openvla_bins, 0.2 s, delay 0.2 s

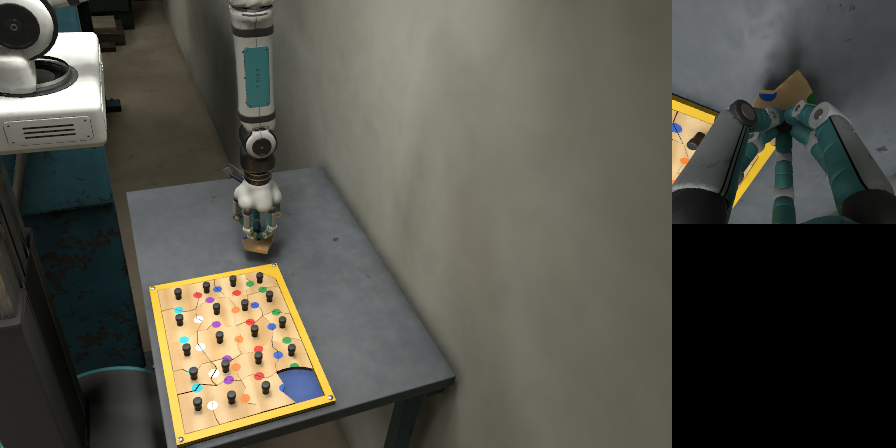R -184 17 1327, -9 78 62, 99 12 -1, 10, tips 0 -13 145, 13 -4 146, 8 11 145, -8 11 146, -12 -4 146. Base. Camera 1751, 9 -78 -62

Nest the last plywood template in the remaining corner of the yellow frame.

141 151 97 129 118 120 0 128 128 128 128 128 128 128 128 128 128 128 128 128 128 128 128 128 128
